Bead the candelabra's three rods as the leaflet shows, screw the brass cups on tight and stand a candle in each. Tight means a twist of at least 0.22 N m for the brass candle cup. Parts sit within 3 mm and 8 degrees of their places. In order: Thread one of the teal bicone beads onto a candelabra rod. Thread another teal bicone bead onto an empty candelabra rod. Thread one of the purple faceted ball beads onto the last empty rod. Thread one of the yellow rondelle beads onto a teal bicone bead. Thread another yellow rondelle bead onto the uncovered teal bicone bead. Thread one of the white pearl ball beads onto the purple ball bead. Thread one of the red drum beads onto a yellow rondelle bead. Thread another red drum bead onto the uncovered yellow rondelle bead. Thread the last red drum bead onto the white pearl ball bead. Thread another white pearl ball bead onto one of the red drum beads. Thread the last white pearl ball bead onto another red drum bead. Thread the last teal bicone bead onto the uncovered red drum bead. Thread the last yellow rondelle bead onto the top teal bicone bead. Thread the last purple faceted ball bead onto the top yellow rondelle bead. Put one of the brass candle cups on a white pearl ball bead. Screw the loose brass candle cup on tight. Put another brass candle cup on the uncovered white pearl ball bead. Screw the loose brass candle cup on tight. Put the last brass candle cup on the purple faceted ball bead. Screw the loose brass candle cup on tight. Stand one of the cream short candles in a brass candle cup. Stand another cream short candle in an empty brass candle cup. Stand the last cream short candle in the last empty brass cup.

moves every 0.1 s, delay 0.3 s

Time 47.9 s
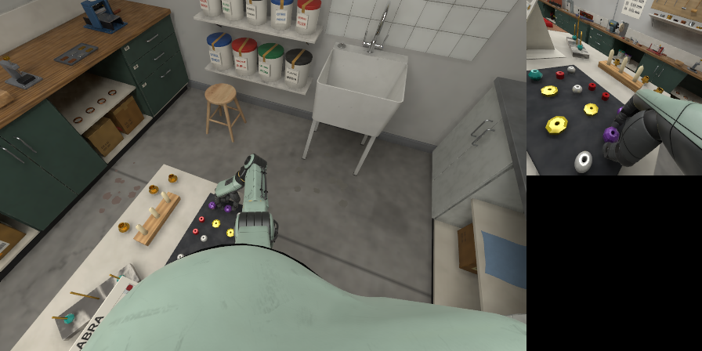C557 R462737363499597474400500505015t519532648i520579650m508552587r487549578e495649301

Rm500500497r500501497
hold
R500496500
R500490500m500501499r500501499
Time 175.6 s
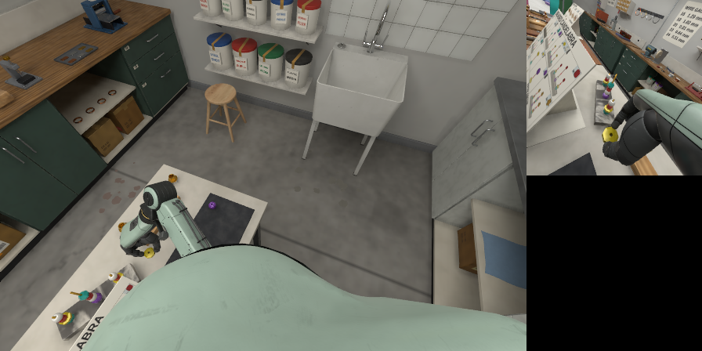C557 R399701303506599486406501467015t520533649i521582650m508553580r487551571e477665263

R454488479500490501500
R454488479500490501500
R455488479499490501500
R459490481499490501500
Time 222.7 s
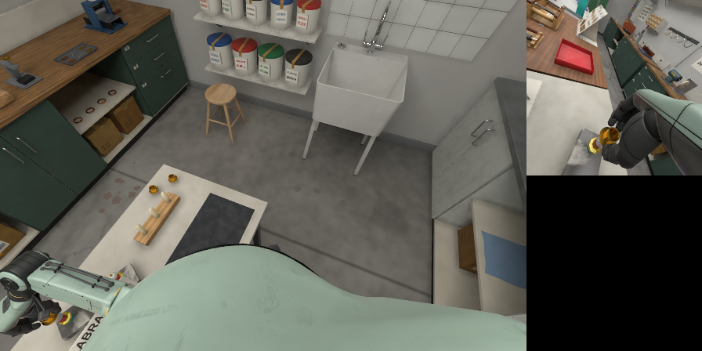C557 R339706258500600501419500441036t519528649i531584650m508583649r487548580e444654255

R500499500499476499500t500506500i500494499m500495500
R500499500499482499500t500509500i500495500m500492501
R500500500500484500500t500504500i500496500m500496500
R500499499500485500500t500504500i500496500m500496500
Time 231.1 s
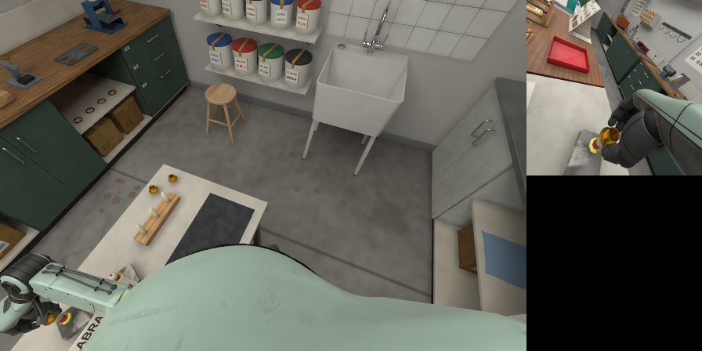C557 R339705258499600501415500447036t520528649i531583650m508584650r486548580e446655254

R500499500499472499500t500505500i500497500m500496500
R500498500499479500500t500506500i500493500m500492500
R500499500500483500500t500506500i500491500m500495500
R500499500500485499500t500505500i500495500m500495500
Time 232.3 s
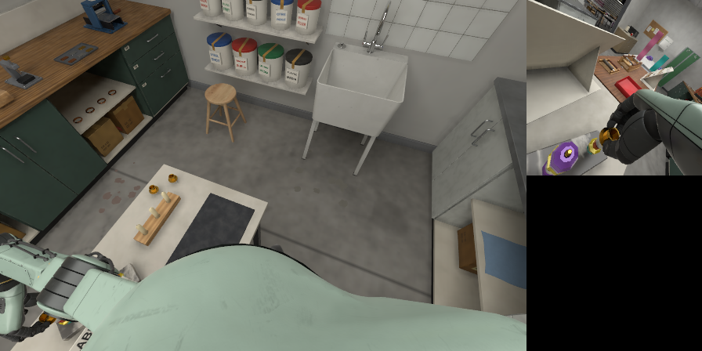C557 R339706258500600500490500400022t520535649i531577650m508577650r486549576e416624265

R500499500500502500500i499497499r500501497
R500499500500508500500r500501497
R501499500500514500500r500501497
R501499500500516500500r500501497
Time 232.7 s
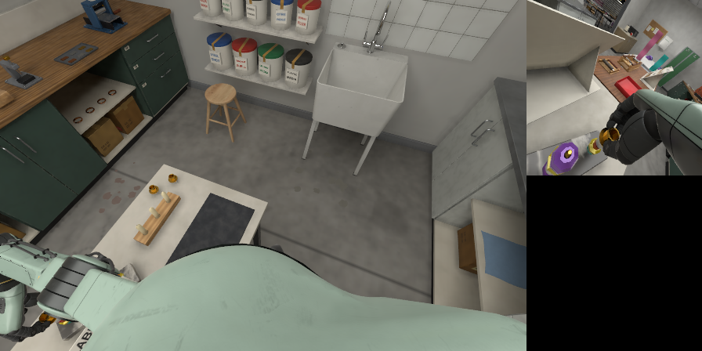C557 R339706258500600500489500401022t520535649i531576650m508576650r486549573e416624265

R500499500500516500500
R500499500500516500500
R500499500500518500500
R500499501500524500500
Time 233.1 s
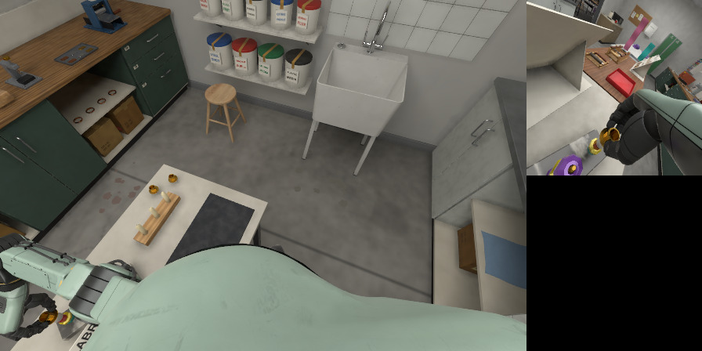C557 R339706258500600500469500405022t518535649i531576650m508577650r486550569e423634263

R500499501501530500500
R500499500501532501500t502508498i499496499m500495498r500501499
R500499500500533501500t502509498
R500500501500533500500t502510498i499495499m500494498
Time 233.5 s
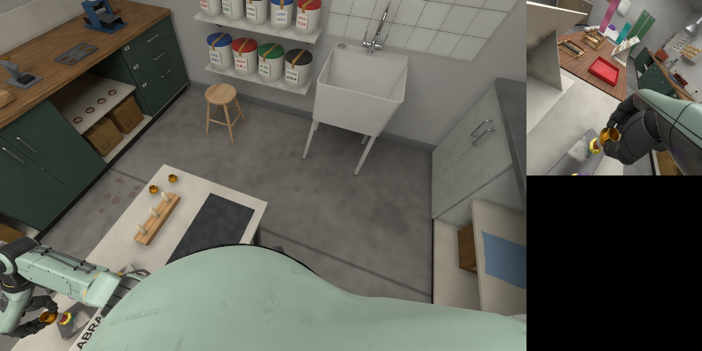C557 R339706258501600499440500420022t519535649i531576650m508577650r486550568e433644261

R500500500500532500500
R500499500501531500500
R501499500501531500500t501511497
R501500500500530500500
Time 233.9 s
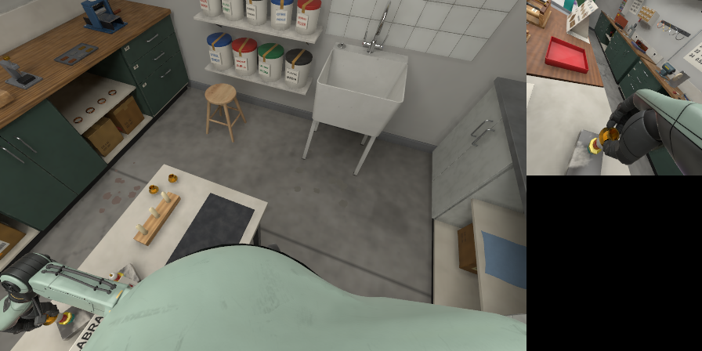C557 R339706258501600499408500460022t520535649i531576650m508576650r486551568e446655254

R501500500500529500500
R500500500501529500500
R500500500501529500500
R501500501500530500500
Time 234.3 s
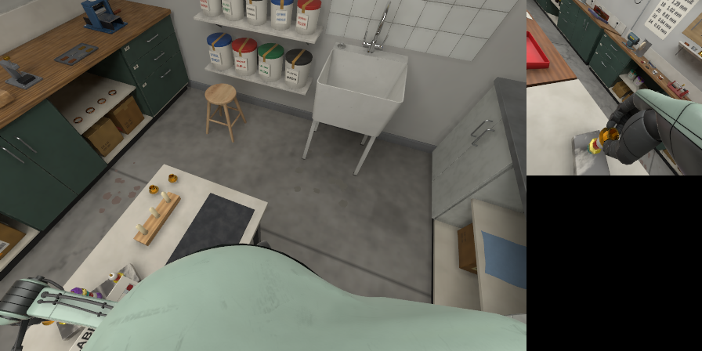C557 R339706258500600499401500512022t520535649i531576650m509576650r486551568e454660247

R500500501500530499500
R500500501501531499500
R501500500501532499500
R501500500500533500500
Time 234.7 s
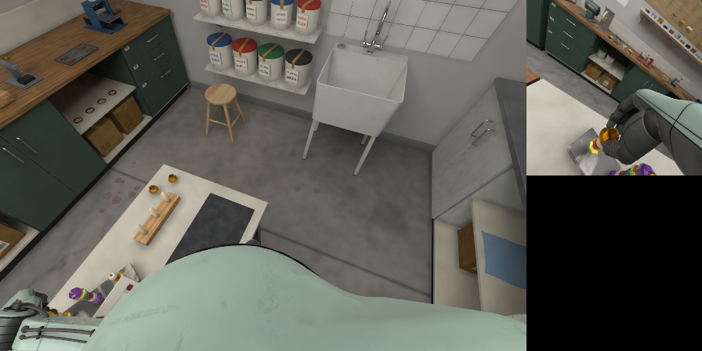C556 R339706258500600499416500555022t520535649i531576650m509576650r486551568e452659242

R500500501500534500500
R500500501500535499500
R501500500500535499500
R501500501500534499500
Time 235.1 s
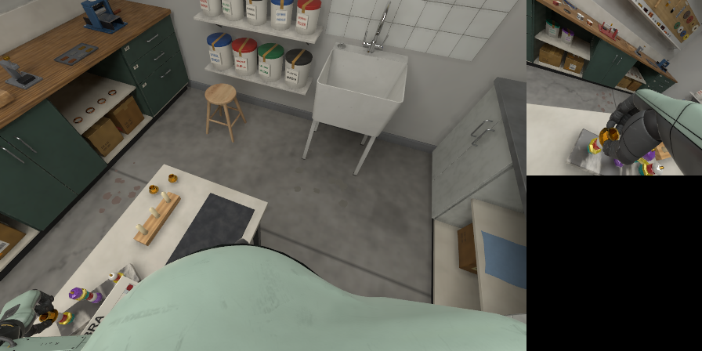C557 R339706258499600499448500586022t520535649i531576650m509576650r486551568e446656239

R501500501500530499500
R501500501500523499500
R501500501500519499500
R501500501500517499500
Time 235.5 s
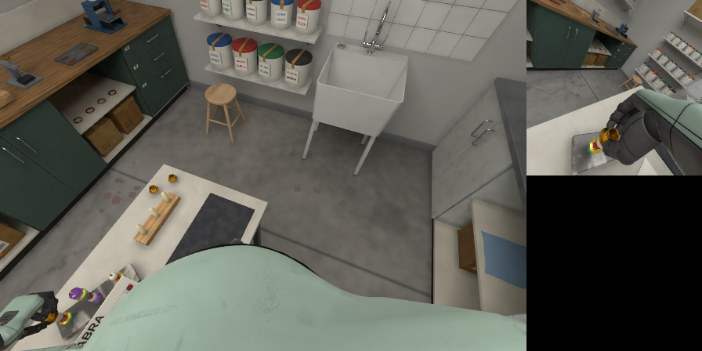C557 R339706258499600500504500600022t520534649i531575650m508575650r486551568e428642234

R501500501499517499500
R501500501499517500500t500510498i499496499m499496499
R501500501500512500500t500504499i500498499m500498499
Rt501500500i500501500m501500500
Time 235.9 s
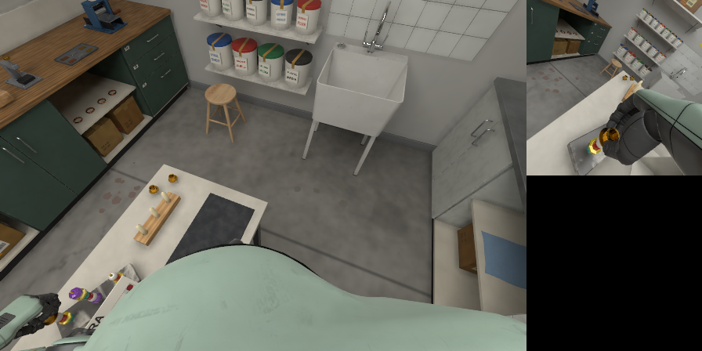C557 R339706257500600500528500596022t520534649i531575650m508575650r486551568e420634234

R501500500499501500500t501500500m500501500
Ri500502500m500501500
Rt500500499m500502500
Rt500499499i500502500m500503500
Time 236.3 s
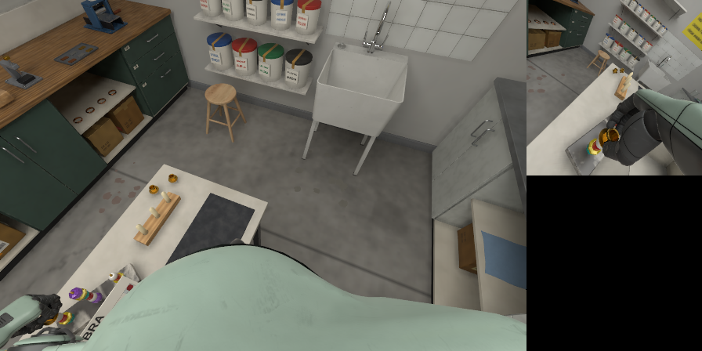C557 R339706258500600501542499591024t520532649i531576650m509575650r486551568e413624234

Rt500495499i500506500m500507500r500499502
Rt499495500i500506500r500498506
Rt499497500r500499506
Rt499500500r500499507
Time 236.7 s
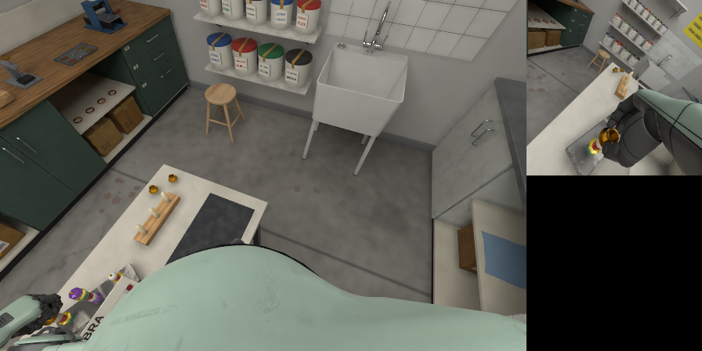C557 R339706258500600500542500591030t520530648i531579650m509580650r486551568e413624234

Rt500501500r500499506
R500500500500495500500r500499505
R500500500500488500500
R501500500500484500500
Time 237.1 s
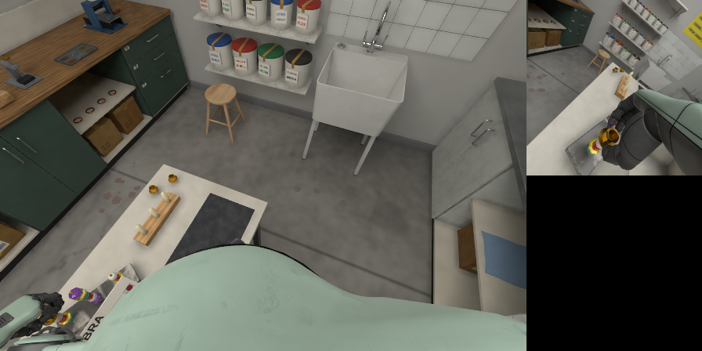C557 R339706257500600500542500591036t519528648i531583650m509583650r486549577e412624234

R501499500500483500500
R500500500500483500500
R500500500500483501500
R500500500500478501500
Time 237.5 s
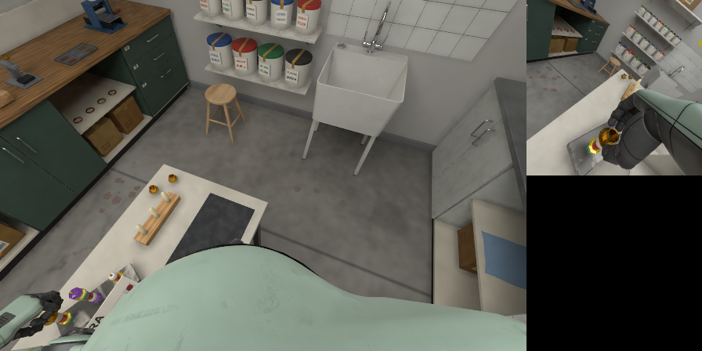C557 R339706257501600500524500597036t520528648i531583650m509583650r486549579e419633234

R500500500500471500500
R501500501500467501500
R501500501500466501500
R501500500500465501500
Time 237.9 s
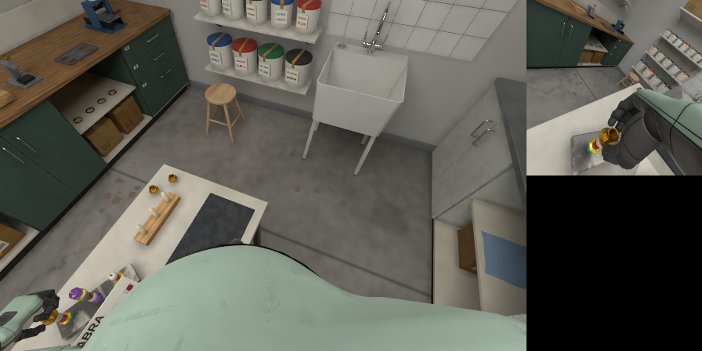C557 R339705257501600500492501600036t520528648i531583650m509583650r486549579e430644235

R500500500500465501500
R500501500500467501500
R500501500499468501500
R500500500499469500500
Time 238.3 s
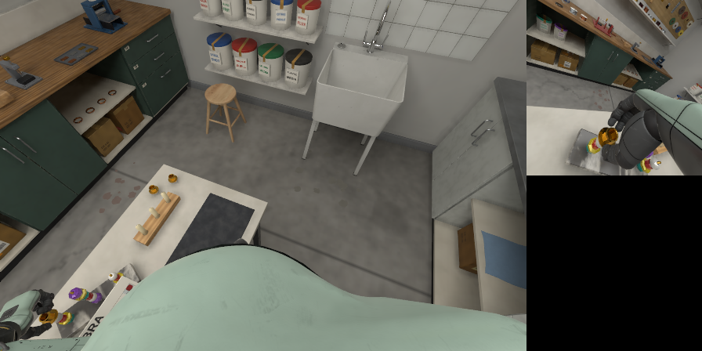C557 R339705257501600500442500581036t520528648i531583650m509583650r486549579e444655238

R500500501499470501500
R500500501499471501500
R500501501499471500500
R499500500499471500500
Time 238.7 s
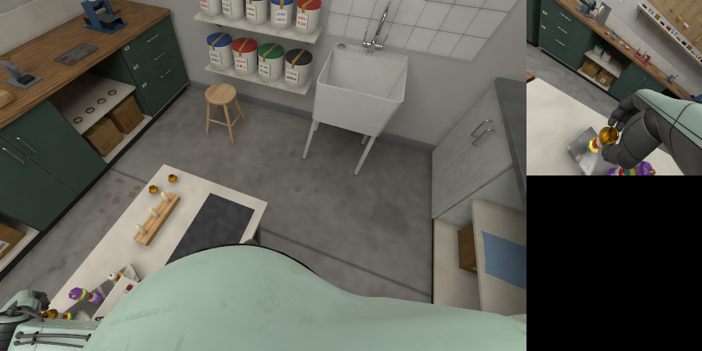C557 R339705257500600500408500538036t520528648i531583650m509583650r486549579e453660244

R500500500499471500500
R500500500499470500500
R500500501499469500500
R499500501499469500500
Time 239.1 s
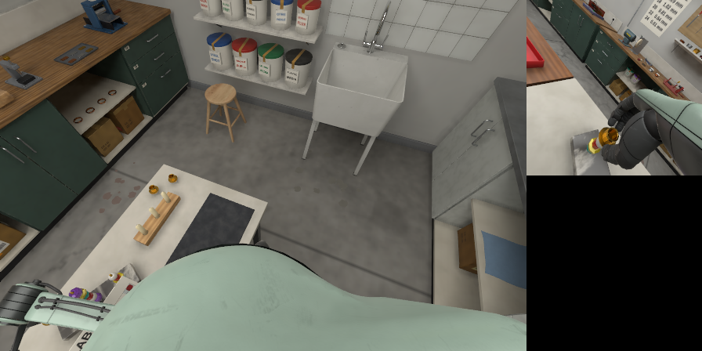C557 R339705258500600501400500494036t520528648i531583650m509583650r486549579e453659249

R499500500499468500500
R500500500499467499500
R500500501499467499500
R500499500499467499500
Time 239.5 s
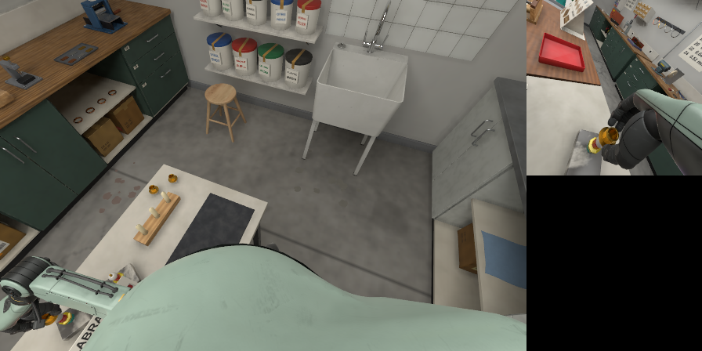C557 R339705258499600501411500453036t520528648i531583650m509583650r486549579e448656253

R500499500499469499500t500501500i500499500m500498500
R500499500499475499500t500505500i500495500m500495500
R500499499499481499500t500508500i500492500m500495500
R501499500500484499500t500509500i499496500m500495500
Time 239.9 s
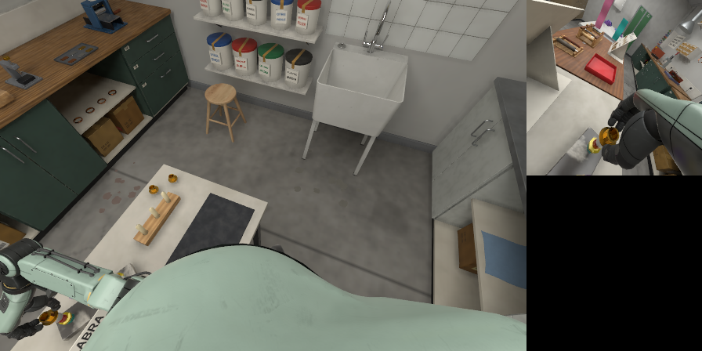C557 R339706258499600501446500416036t520528648i531583650m509583650r486549579e435646260

R500499500500485500500t500503500i499495500m500495500
R500499500500485500500t500499500i499499500m500499500
R500500500500485499500t500503499i500497499m500498499r500500498
R500500500500490499500t500508498i500496499m499497498r500500496
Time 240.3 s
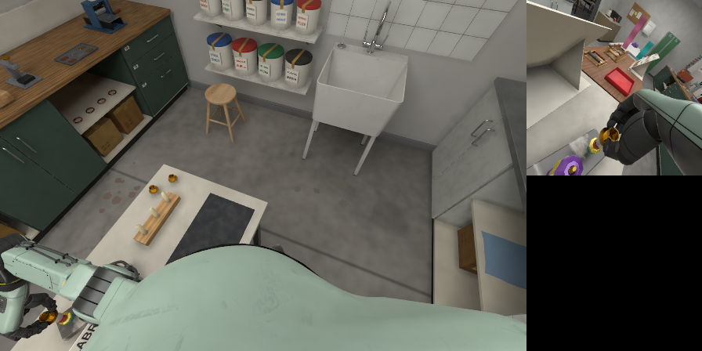C557 R339705258500600500473500404024t520535649i531578650m509578650r486549579e424635263

Rt500509498i500496499
Rt500509498i499494499m500496499r500500497
Rm500496499r500500497
R501499500m500495499r500500497
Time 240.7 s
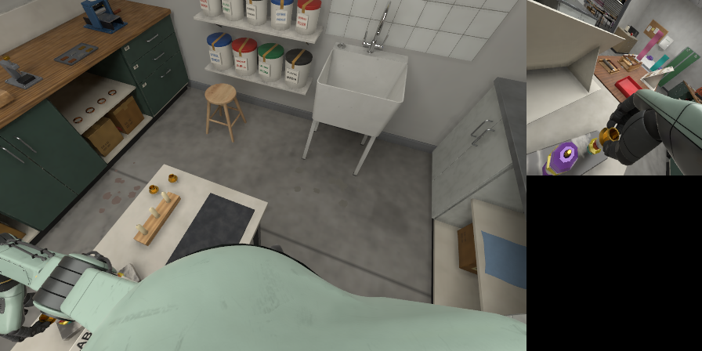C557 R339706258500600500490500400022t520535648i531576650m508576649r486549576e415623265

Rt500509498r500501497
R500499500500506500500r500501497
R500499500500512500500
R501499500500515501500r500501497
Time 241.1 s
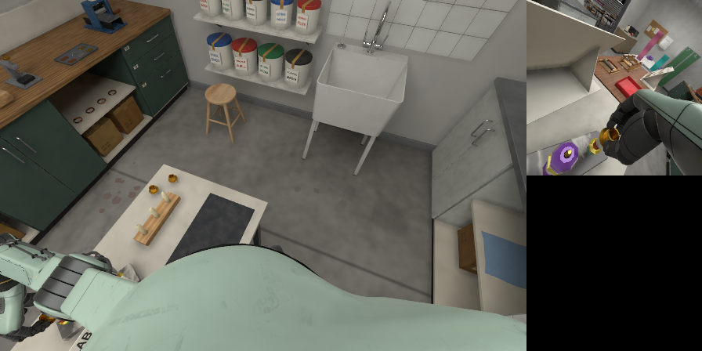C557 R339706258500600500490500400021t520535648i531576650m508576650r486549573e415623265

R500499500500516501500
R500499500500516500500
R500499500500516500500r500501499
R500500501500521500500
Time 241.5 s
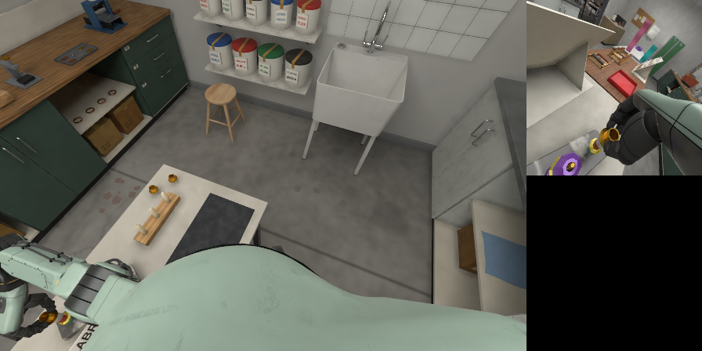C557 R339706257500600500472500404021t519535648i531575650m508576650r486550569e422633264

R500500501500528500500
R500499500500532500500
R500499500500533500500
R500500500501533500500
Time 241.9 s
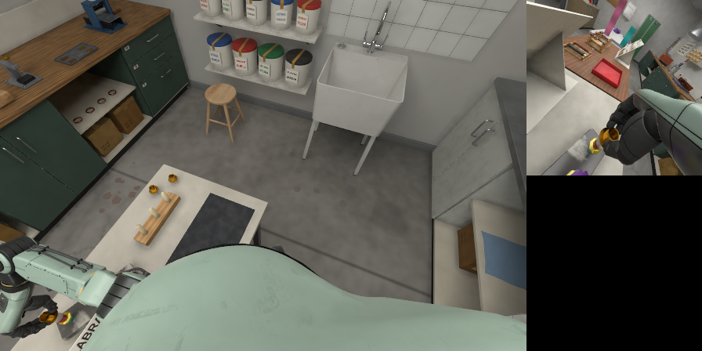C557 R339706258501600500444500417021t519536648i531576650m508576650r486551568e431643261

R500500500501533501500
R501499500500532501500
R501499501500530500500
R500500501501530500500
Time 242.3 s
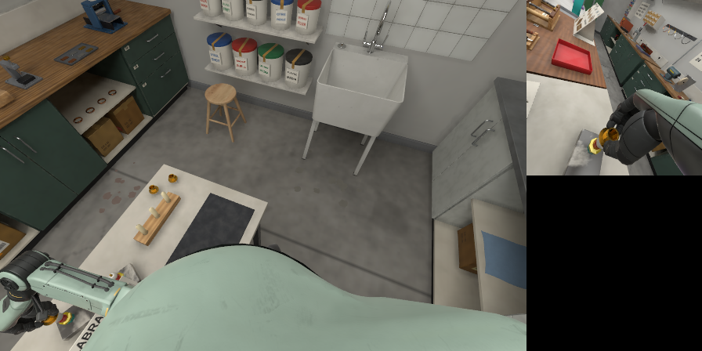C557 R339706257501600500411501455021t519535649i531575650m508576650r486551568e445654255

R500500500501530500500
R501499500500529500500
R500500501500529500500
R500500501501529500500
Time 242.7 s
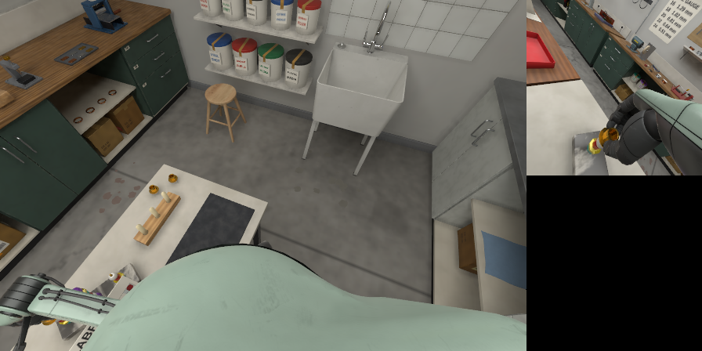C557 R339706258500600500400500501021t519535649i531575650m508575650r486551568e453659249

R501500500501530499500
R500500500500531499500
R500500501500531500500
R501500501501532500500
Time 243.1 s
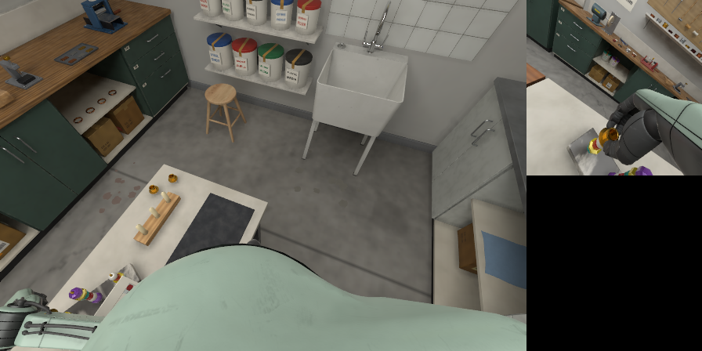C557 R339706258500600500411500545021t519535649i531575650m508575650r486551568e454660244

R501500500501534499500
R500500500500535499500
R500500501500535499500
R501500501500534499500
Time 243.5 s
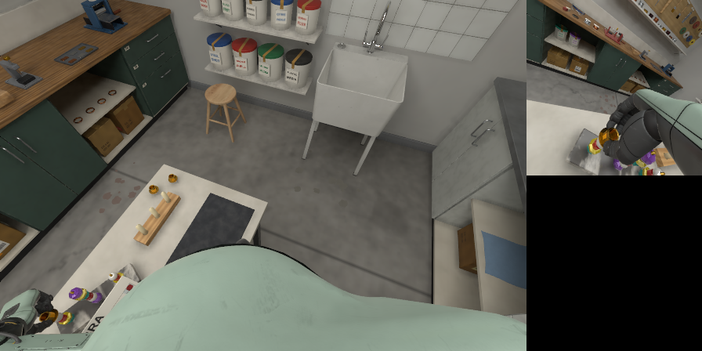C557 R339706258499600500443500582021t520535649i531575650m508575650r486551568e447657239

R501500500500533499500
R501500501500527499500
R501500501500520499500
R501500501500517500500
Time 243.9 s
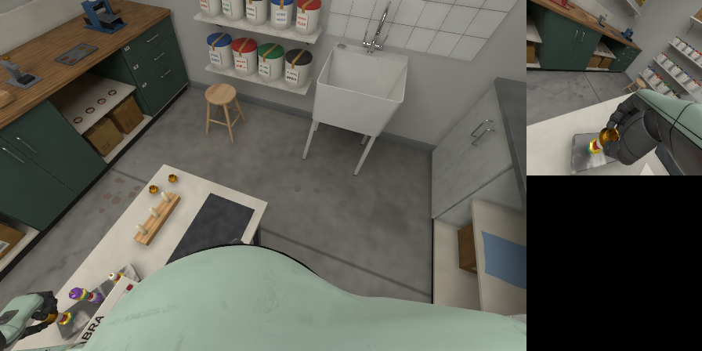C557 R339706258500600500499500600021t519535649i531575650m508575650r486551568e429644235

R501500501500516500500
R501500500499516499500
R501500501499515499500t500507498i500497499m500498499
R501500501500509500500t500502500i500499500m500499500
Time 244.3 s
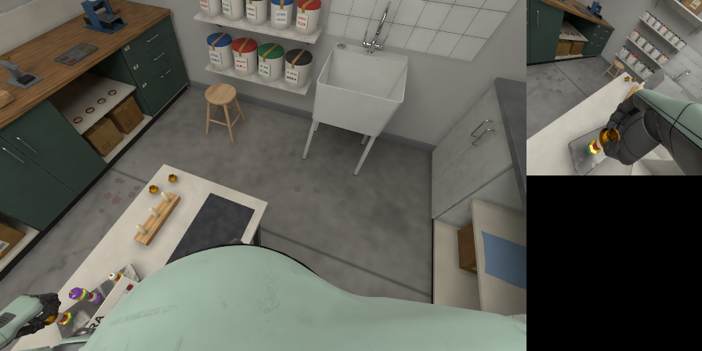C557 R339706258499600500525500597021t519535649i531575650m508575650r486551568e421636234

R501500500500503500500t501500500i500501500m500501500
Rt501500500
Ri500502500m500501500
Rt500499500m500502500
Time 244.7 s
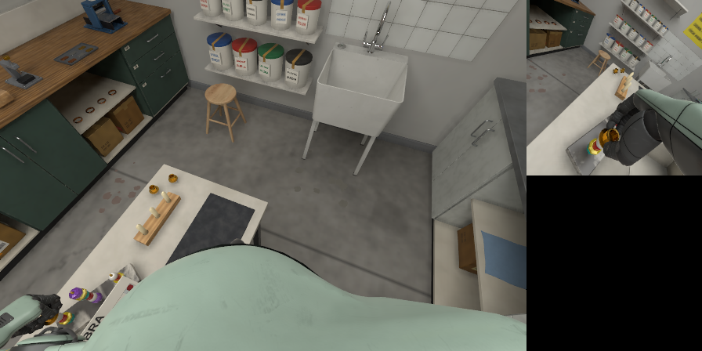C557 R339706258500600501541500591022t518533649i531574650m508575650r486551568e413625234

Rt500497500i500504500m500504500
Rt500494500i500507500m500507500r500499504
Rt500495500m500506500r500499506
Rt500499500r500499506
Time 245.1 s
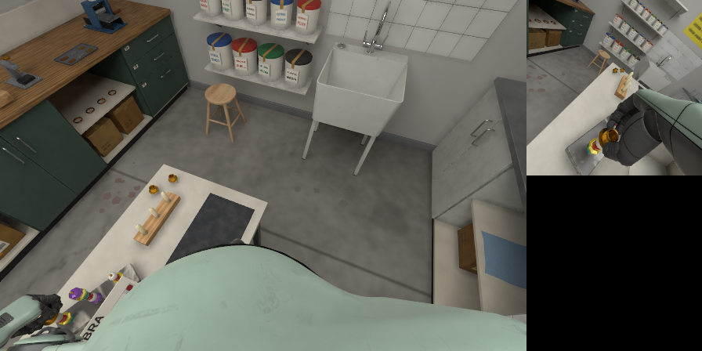C557 R339706257500600500541500591026t519532649i531577650m508577650r486551568e412624234

Rr500499506
R500500500500499500500r500499505
R500500500500492500500r500499504
R500500500500486500500
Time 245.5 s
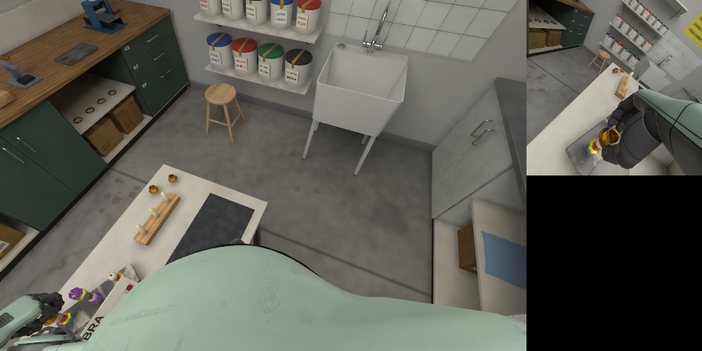C557 R339706257500600500541500591037t519528649i531583650m508584650r486550575e412624234

R501500500500484500500
R500499500500483501500r500500501
R500500500500483501500
R501500500500482500500
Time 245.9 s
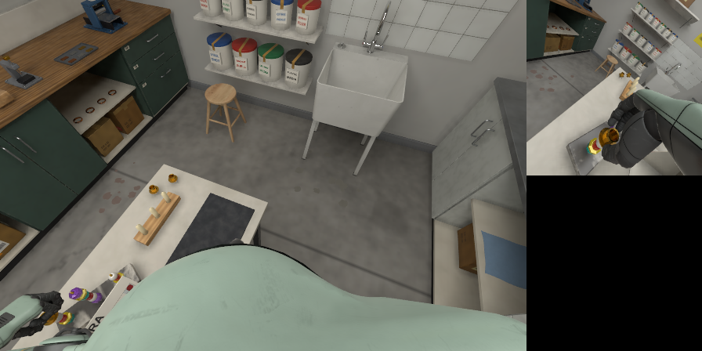C557 R339706257501600500528500596036t519528649i531584650m508584650r487549579e417631234

R500500500500475500500
R500500501500469501500
R501500501500467501500
R501500500500465501500
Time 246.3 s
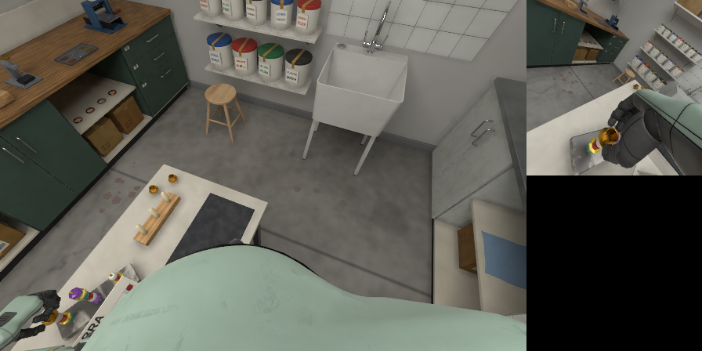C557 R339705257501600500499500600036t519528649i531584650m508584650r487549580e427642234

R501501500500465501500
R500501501500466501500
R499500500500467501500
R500500500499468501500
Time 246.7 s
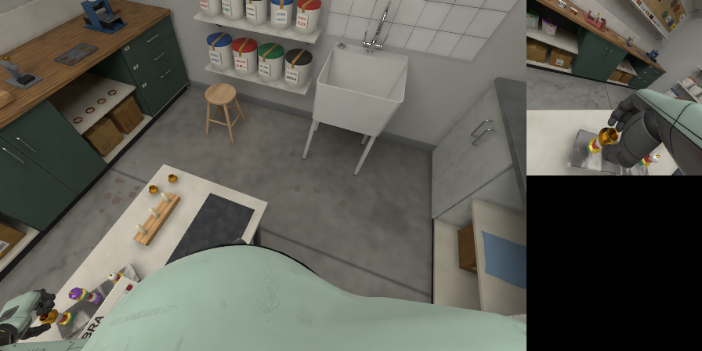C557 R339705257501600500449500586036t519528649i531584650m508584650r486549580e442653237

R500500501499469500500
R500500501499470500500
R500500500499471501500
R500501500499471501500
